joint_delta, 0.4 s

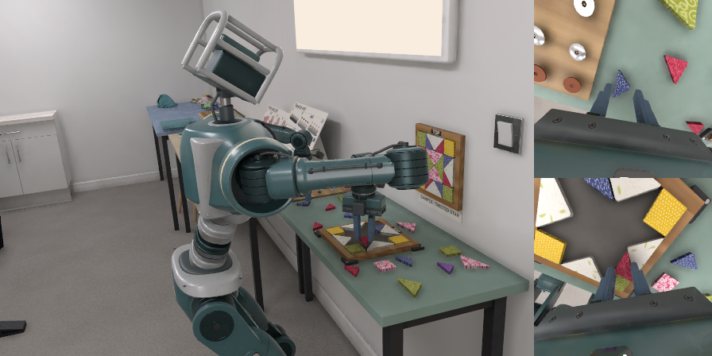R joints 95 30 -106 116 -92 76 -138, 372 -80 48, 0 0 -100, 68 -73 0, 28. L joints 96 80 -109 123 83 -79 52, 351 347 39, 1 1 -100, 15 -99 -1, 39. Torso joints 382. Base. Camera -208 -1240 628, 25 92 -29, 96 -28 -8

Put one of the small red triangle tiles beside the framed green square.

R496494499494499499486492 L500499500500499499501500 B500500500
